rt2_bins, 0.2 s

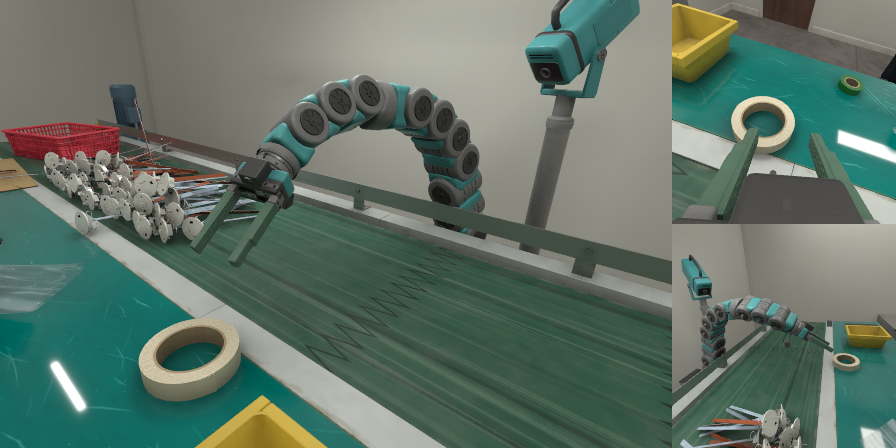R 768 -73 186, 82 16 -55, 24 -97 8, 54. Camera 1013 332 416, -71 -59 -39, -64 77 1

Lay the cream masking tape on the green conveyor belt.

0 151 129 112 136 131 114 83
